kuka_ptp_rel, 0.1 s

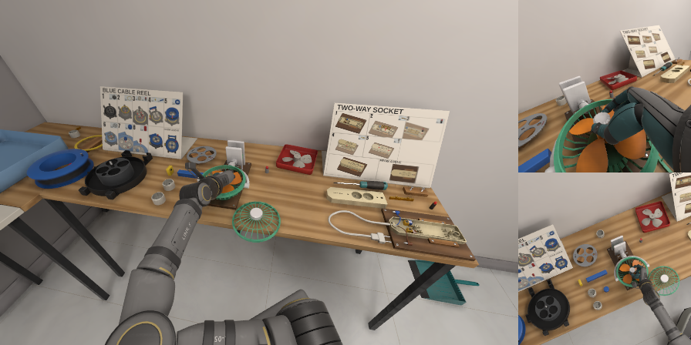R joints -77 76 -94 111 54 27 91, 581 -23 108, 82 -4 -57, -5 -100 0, 9, tips 14 26 103, 13 58 104, 6 37 55. Torso joints 419. Base. Camera 16 121 600, 68 -35 -64, -46 -89 0

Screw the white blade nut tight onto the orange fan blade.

PTP_REL {A1 0.94, A2 4.10, A3 -1.80, A4 -2.72, A5 -1.64, A6 5.50, A7 5.87}
GRIP(0.0)
SET_middle({middle_x 0.0, middle_y 0.1, middle_z -1.4})
